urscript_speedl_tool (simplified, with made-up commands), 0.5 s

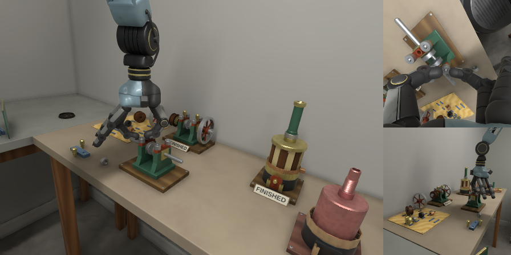R -128 276 593, 2 100 1, -96 2 -27, 12, tips 0 -21 158, 30 117 163, 0 14 160, -30 117 163. Base. Camera 1253, 3 36 93, 100 -9 0

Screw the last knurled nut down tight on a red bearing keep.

speedl(in_tool([-0.006, -0.003, 0.000, -0.02, 0.00, 2.01]), a=5)
rq_move(255)
set_thumb([0.000, 0.000, 0.000])
set_index([0.000, -0.022, 0.014])
set_middle([0.000, 0.000, 0.000])
set_ring([0.000, -0.022, 0.014])
set_base([0.000, 0.000, 0.000])
